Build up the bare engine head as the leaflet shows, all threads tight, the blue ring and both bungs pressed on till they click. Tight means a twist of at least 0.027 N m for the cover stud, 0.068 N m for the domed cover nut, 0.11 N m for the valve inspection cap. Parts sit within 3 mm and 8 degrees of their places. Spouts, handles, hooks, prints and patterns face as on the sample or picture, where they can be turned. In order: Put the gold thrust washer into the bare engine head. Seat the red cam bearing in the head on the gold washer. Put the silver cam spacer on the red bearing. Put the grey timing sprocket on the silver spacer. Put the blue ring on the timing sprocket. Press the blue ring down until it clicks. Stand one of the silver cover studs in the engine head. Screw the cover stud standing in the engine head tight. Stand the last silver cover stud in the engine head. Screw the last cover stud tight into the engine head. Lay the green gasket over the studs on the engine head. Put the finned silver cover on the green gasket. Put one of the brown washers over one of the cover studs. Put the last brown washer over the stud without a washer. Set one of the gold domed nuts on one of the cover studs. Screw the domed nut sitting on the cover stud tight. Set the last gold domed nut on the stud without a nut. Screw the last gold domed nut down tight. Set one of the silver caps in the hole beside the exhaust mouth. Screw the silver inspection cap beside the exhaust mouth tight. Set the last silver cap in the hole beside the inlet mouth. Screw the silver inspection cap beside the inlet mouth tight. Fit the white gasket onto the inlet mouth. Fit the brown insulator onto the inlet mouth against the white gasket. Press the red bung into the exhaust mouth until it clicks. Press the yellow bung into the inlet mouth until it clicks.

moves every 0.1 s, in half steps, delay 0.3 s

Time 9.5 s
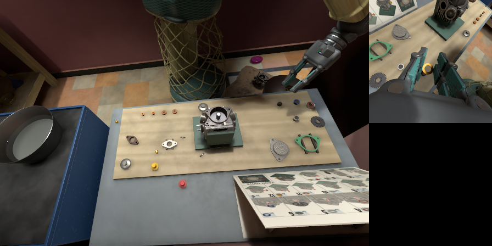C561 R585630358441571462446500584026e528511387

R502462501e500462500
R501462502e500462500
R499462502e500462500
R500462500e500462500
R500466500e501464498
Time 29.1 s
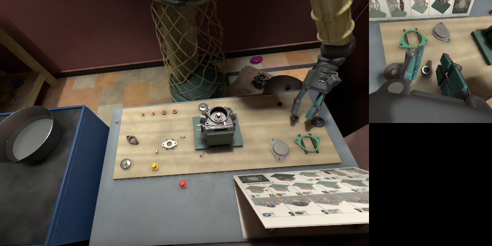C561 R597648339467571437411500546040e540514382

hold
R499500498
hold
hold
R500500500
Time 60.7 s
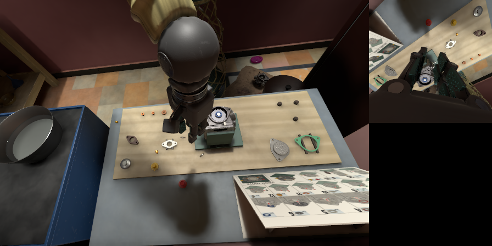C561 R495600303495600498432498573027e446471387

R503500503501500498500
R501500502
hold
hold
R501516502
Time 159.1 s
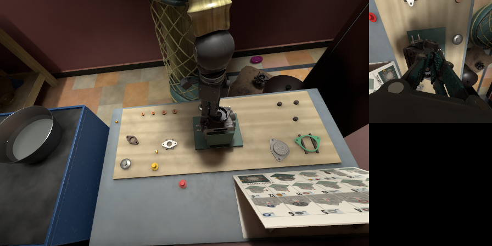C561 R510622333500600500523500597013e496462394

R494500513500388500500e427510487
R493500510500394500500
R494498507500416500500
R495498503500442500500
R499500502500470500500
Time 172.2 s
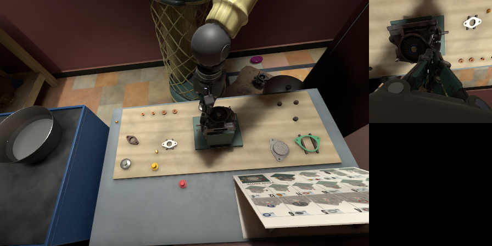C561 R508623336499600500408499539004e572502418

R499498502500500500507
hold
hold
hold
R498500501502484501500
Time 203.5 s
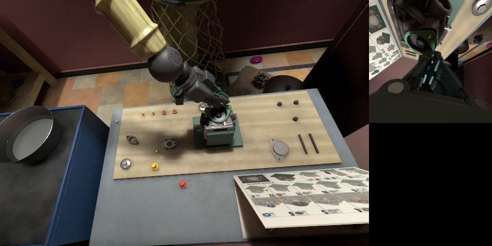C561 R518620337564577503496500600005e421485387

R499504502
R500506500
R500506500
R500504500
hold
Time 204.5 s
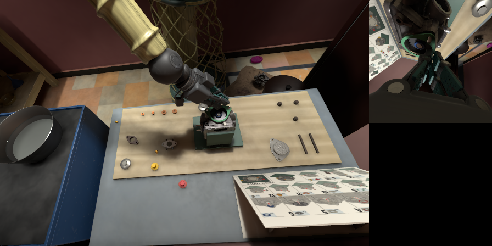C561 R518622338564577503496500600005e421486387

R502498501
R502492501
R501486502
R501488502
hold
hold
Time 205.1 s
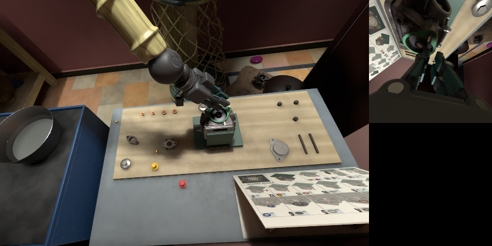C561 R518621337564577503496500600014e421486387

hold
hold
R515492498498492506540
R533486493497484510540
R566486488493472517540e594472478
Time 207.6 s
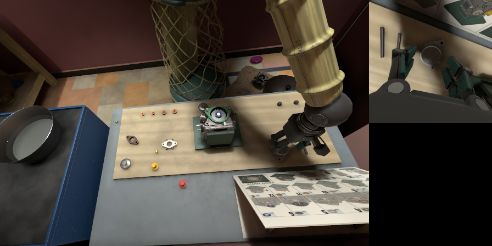C561 R574651309500600501400500491070e516509371

R500516500e509512498
R500526500e509518497
R500530500e507522496
R499528502e506522495
R499520502e506518495
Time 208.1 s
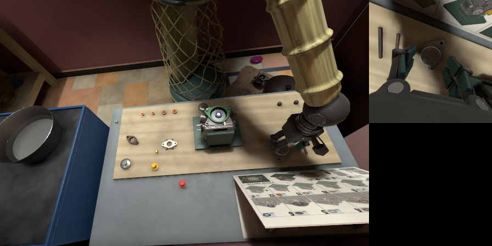C561 R574652309499600500400499491070e517509372

R502508501e502506499
Re501504498
hold
hold
R500498500500500500473
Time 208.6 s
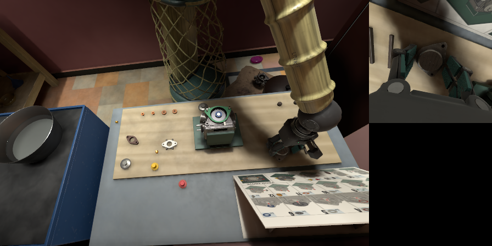C561 R574658308499600500400499491070e518514371

hold
hold
R499500502
R499498502
R499494502500502500500
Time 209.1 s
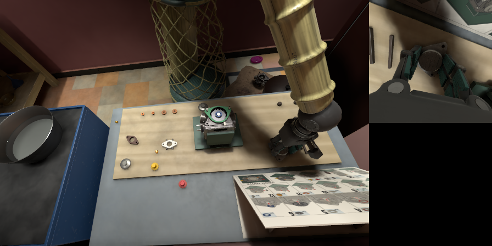C561 R574658308499600500400499491050e518514371

R498484501500504500500
R491460503500516500490
R481436507500530500500
R466418515500544500500
R453410519500556500500e484408533
R442410520500562500500e482404539
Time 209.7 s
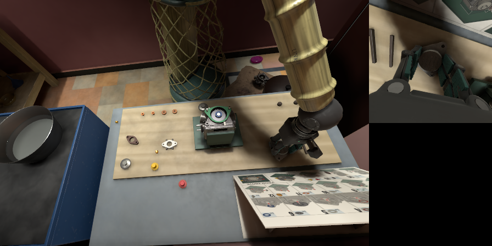C561 R573655309500600500400500497050e517510372

R433414522502562501500e479408542
R428420524501562502500e477414543
R424426525501562502500e476420545
R418432530502562501500e476424545
R413442533502562501500e476430545
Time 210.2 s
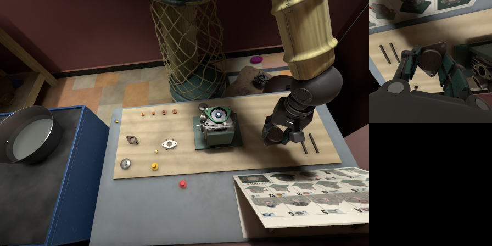C561 R560632313501600499411501546050e512486380

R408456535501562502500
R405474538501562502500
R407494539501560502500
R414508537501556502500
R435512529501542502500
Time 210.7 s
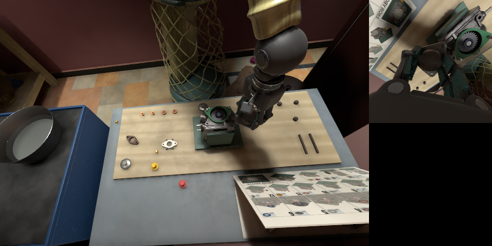C561 R537616321501600499452501588050e504466392

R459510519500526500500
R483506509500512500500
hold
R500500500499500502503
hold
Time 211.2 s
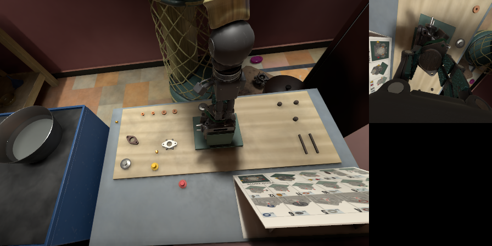C561 R518617329500600500494500600049e500460397

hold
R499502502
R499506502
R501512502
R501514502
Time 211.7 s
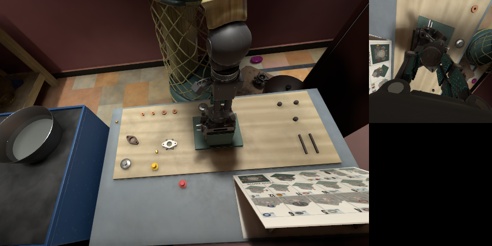C561 R517617330500600500495500600043e501460397

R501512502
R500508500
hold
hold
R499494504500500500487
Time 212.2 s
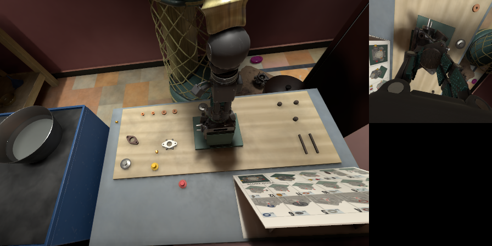C561 R517620330499600500495500600043e501462395

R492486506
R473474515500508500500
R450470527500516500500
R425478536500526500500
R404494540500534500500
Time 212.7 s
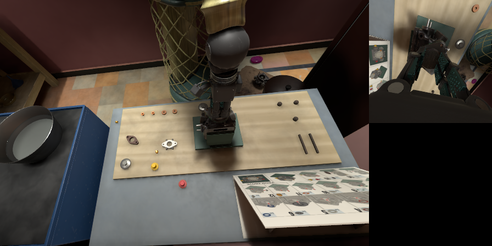C561 R516619330500600500495500600030e500461396

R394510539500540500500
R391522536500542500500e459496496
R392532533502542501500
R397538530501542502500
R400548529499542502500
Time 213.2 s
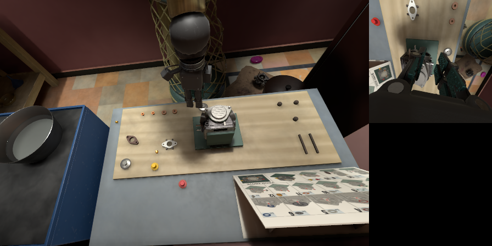C561 R495616339500600499522500598030e490454400

R405556526499542502500
R412568524500542500500
R423578521500542500500
R439586517499540502500
R456584514499536502500
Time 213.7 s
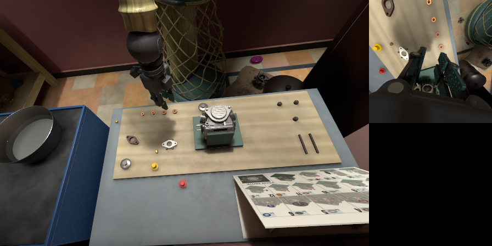C561 R467628347500600500558500581030e476459394

R474566509500526500500
R488542505500516500500
R495518503499508502500
hold
hold
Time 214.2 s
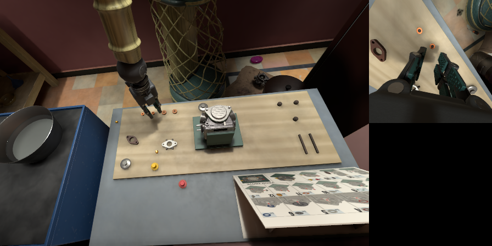C561 R452649351500600500582500557030e462475381

hold
hold
hold
R502506501500500500492
R502512501
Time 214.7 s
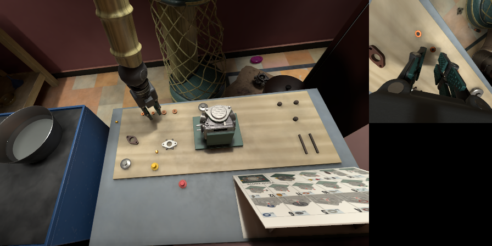C561 R451652352499600500584501554030e463477380

R501520502
R501524502
R500522500
R500516500
hold
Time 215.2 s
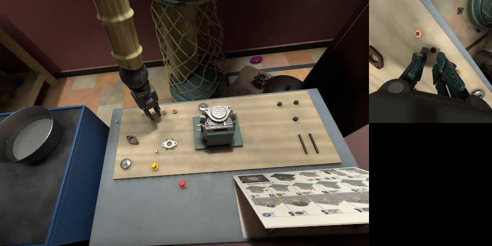C561 R451654352499600500584501554022e462480378

hold
hold
hold
R501500502500500500490
hold
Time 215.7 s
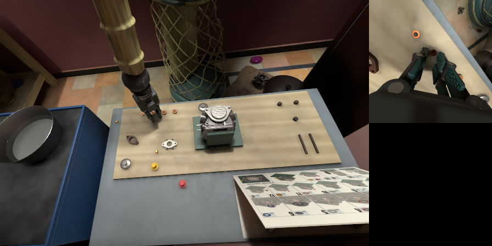C561 R451658352499600500584501554022e461483376

hold
R500498500
hold
R502492501
R504484501500498500500
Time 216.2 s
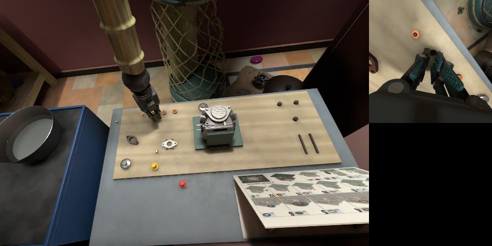C561 R451658352499600500584501554013e461483376

R516464501500488500500
R532444499500478500500
R551428496500466500500
R568416495500456500500e559432547
R576414496500452500500e564432552
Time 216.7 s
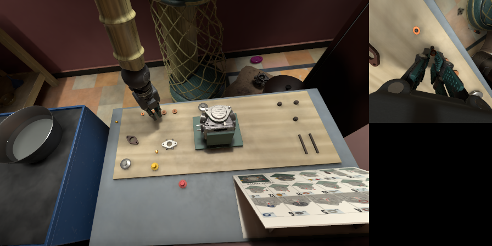C561 R453653351500600500581500559013e463479378

R581416493500452500500
R586422490500452500500
R591428489500450500500
R596436487500450500500
R599444484501452498500
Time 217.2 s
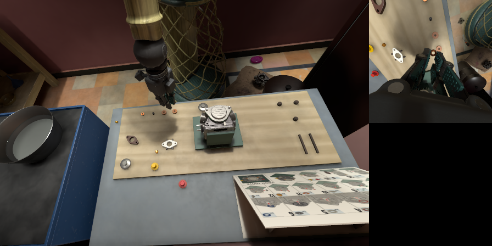C561 R473631349500600499550501587013e477462391

R604456481502452499500
R607468476500452500500e544494513
R609484472500452500500e546506501
R610496472501452498500e538518491
R604510473501454498500e533528481
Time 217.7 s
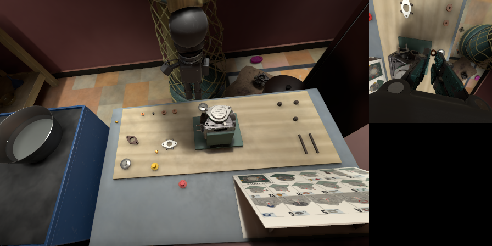C561 R500616345500600500505500600013e489453402

R593520474501458498500
R568520481499468498500
R543516488499480498500
R518508497498492499500
hold
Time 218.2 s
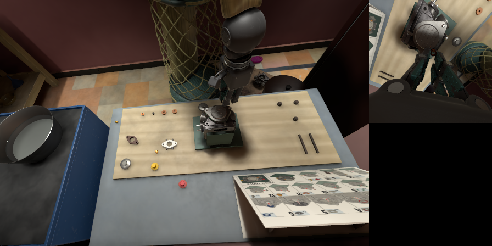C561 R527617337499600501464499593013e501458399

hold
R500500500501500498500
hold
R500500500500500500500
hold
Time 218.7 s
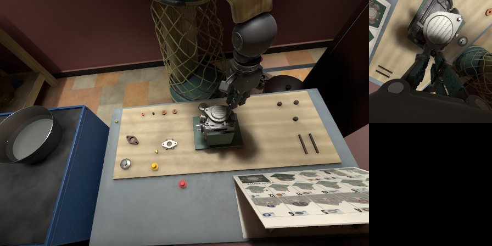C561 R531619336500600500458500591013e503461397

R501502502
R499506502
R498510499
R500514500
R502512501
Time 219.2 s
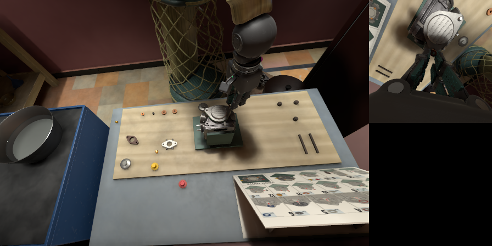C561 R531619336500600500458500591013e503461397

R500508500
R499502502
hold
hold
R500498500500500500505
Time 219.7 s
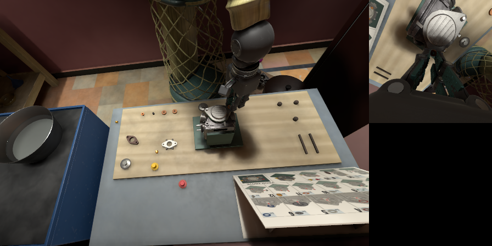C561 R531622336500600500458500591013e504463395

hold
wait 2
R501498502
R501490502
R501484502
R500488500
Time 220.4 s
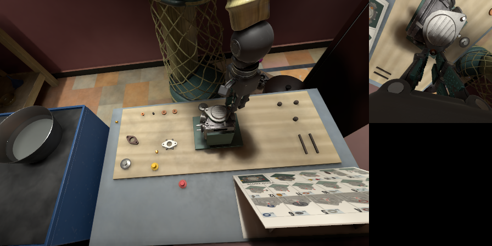C561 R531622336500600500458500591018e503463395

R500496500
hold
hold
hold
R488488505500508500512
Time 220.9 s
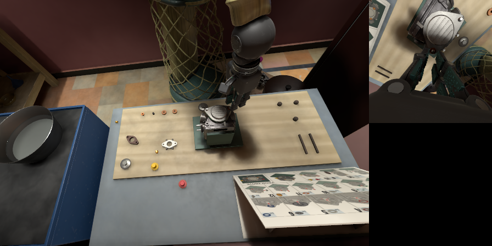C561 R531620336500600500458500591018e503462396

R471478508500518500500
R442472514500534500500
R415470519500548500500
R398478520500556500500
R389492521500560500500e474478517
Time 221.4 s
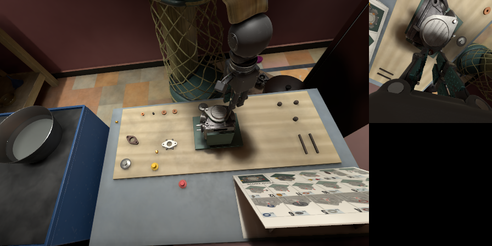C561 R528618337500600500464500593029e501460398

R385510520499562502500e475490505
R386522518501562502500e471500491
R388530519502562501500e468510482
R391538516500560500500
R391544516499560502500
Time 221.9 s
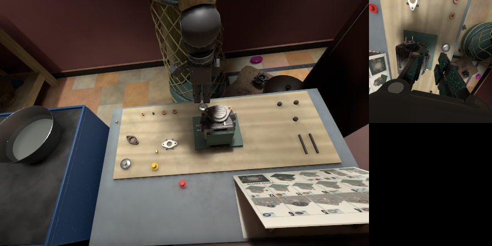C561 R501615342500600499515501599030e492453402

R394548514501562502500
R398554513501560502500
R398560513499560502500
R400562512500562500500
R405566511500560500500
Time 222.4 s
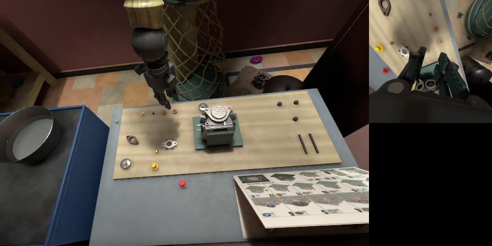C561 R471625346500600500567500574030e481458395

R416570510499558502500
R428568510499554502500
R450552508499540502500
R469534505499524502500
R489514503
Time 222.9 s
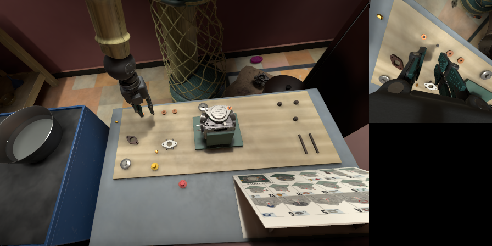C561 R444643349500600500597500526030e464472384

R499502504498504499500
R503496503
hold
hold
hold
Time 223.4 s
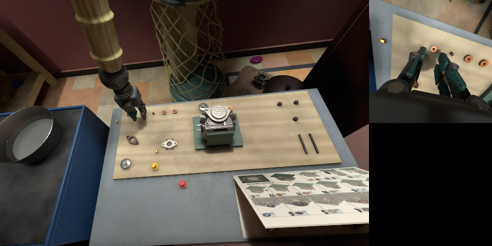C561 R436652350500600500600500505030e457479380

R501502498
hold
hold
R502496501
hold
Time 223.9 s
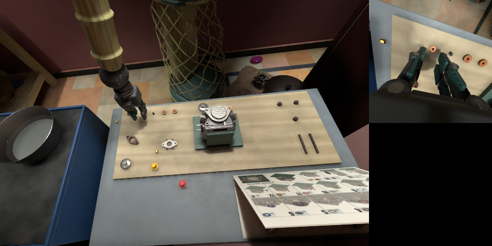C561 R436652350500600500600500504030e456479380

hold
R499506502
R499512502
R502520501
R502524501
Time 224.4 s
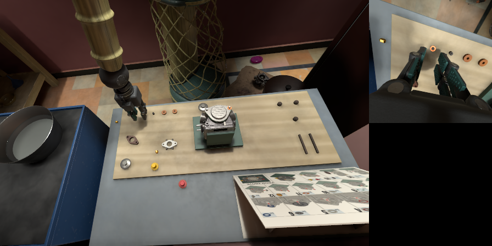C561 R437652350500600500600500504030e457479379

R501522502
R502514501
hold
hold
hold
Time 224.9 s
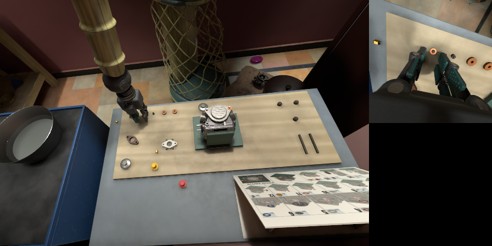C561 R437657350500600500600500504030e455483377

hold
R499500502
R499500504
hold
hold
